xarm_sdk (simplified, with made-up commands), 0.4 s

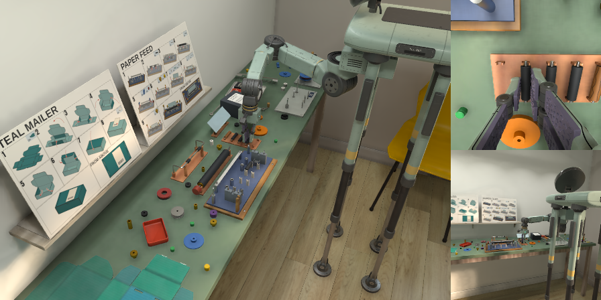R 530 242 811, 0 0 -100, 100 0 0, 13. Base. Camera 16 1574 1826, 34 -72 -61, -91 -42 0
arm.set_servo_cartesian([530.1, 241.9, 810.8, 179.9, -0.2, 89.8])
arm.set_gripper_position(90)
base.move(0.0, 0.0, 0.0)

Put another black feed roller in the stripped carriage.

arm.set_servo_cartesian([529.7, 242.8, 818.8, 179.8, -0.2, 89.9])
arm.set_gripper_position(64)
